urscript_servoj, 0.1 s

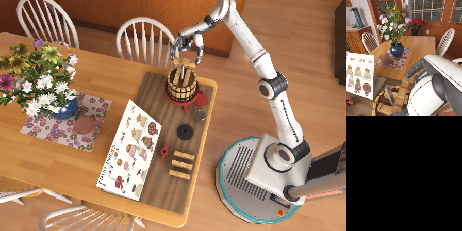R joints 29 44 33 14 113 -59, 729 -114 1080, -15 61 -77, 97 25 1, 71, tips 22 4 177, 21 130 178, 9 63 89, -14 61 79, -31 59 72. Torso joints 318. Base. Camera 429 574 2086, 19 -35 -92, -88 -47 0
servoj([0.5029, 0.7618, 0.5732, 0.2502, 1.9791, -1.0308])
rq_move(122)
set_thumb([0.022, 0.004, 0.177])
set_index([0.021, 0.130, 0.178])
set_middle([0.009, 0.063, 0.089])
set_ring([-0.014, 0.061, 0.079])
set_little([-0.031, 0.059, 0.072])
set_torso([0.318])
set_base([0.000, 0.000, 0.0000])

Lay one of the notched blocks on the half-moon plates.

servoj([0.4900, 0.6853, 0.7948, 0.3347, 1.8296, -1.0569])
rq_move(151)
set_thumb([0.022, 0.020, 0.178])
set_index([0.022, 0.114, 0.179])
set_middle([0.009, 0.063, 0.090])
set_ring([-0.015, 0.061, 0.079])
set_little([-0.030, 0.058, 0.073])
set_base([0.000, 0.000, 0.0001])
